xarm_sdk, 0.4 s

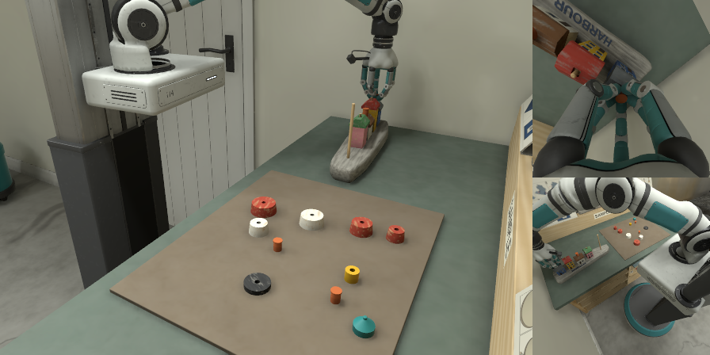R 544 521 954, 0 0 -100, 32 95 0, 10, tips 0 -14 146, 13 -4 147, 8 10 147, -7 10 146, -12 -4 147. Base. Camera 741 -794 1292, -36 82 -44, 91 41 1
arm.set_servo_cartesian([543.5, 521.2, 953.8, 179.7, 0.0, 161.4])
arm.set_gripper_position(56)
arm.move_thumb(0.0, -13.6, 145.8)
arm.move_index(13.0, -4.5, 146.9)
arm.move_middle(8.4, 10.4, 146.9)
arm.move_ring(-7.4, 10.4, 146.3)
arm.move_little(-12.3, -4.1, 146.7)
base.move(0.0, 0.0, 0.0)

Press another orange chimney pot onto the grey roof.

arm.set_servo_cartesian([543.6, 520.4, 956.0, 179.7, 0.1, 161.4])
arm.set_gripper_position(104)
arm.move_thumb(0.0, -19.2, 145.2)
arm.move_index(18.0, -5.9, 146.5)
arm.move_middle(11.5, 15.1, 146.3)
arm.move_ring(-11.0, 15.0, 145.6)
arm.move_little(-17.6, -5.4, 145.8)
base.move(-0.1, 0.1, 0.0)
